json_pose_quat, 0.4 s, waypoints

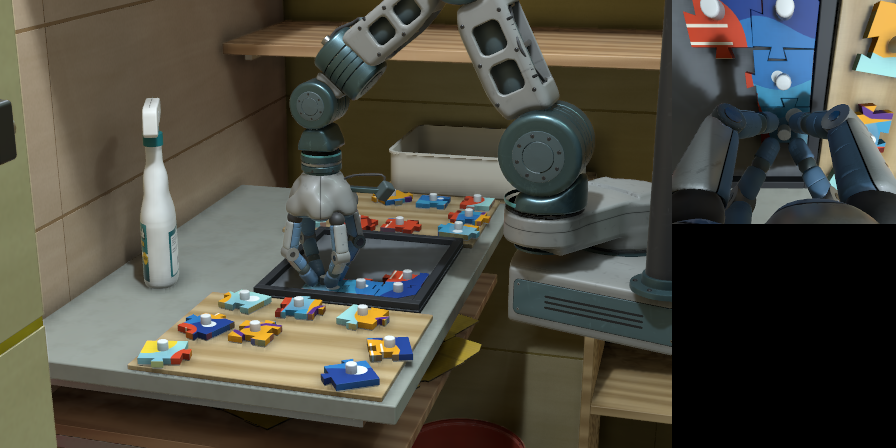R 436 222 37, 0 0 -100, 48 88 0, 23, tips 0 -21 157, 20 0 157, 0 20 157, -20 0 157. Base. Camera -466 1528 614, 53 -79 -30, -83 -55 -2
{"arm": {"position": [0.436, 0.222, 0.037], "rotation": [0.002, -0.249, -0.968, 0.002], "gripper": 0.023, "thumb": [0.000, -0.021, 0.157], "index": [0.020, 0.000, 0.157], "middle": [0.000, 0.020, 0.157], "ring": [-0.020, 0.000, 0.157]}, "base": [0.000, 0.000, 0.000]}

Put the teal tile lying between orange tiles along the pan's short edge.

{"arm": {"position": [0.436, 0.224, 0.051], "rotation": [0.002, -0.251, -0.968, 0.002], "gripper": 0.028, "thumb": [0.000, -0.022, 0.157], "index": [0.021, 0.000, 0.156], "middle": [0.000, 0.022, 0.156], "ring": [-0.022, 0.000, 0.156]}}
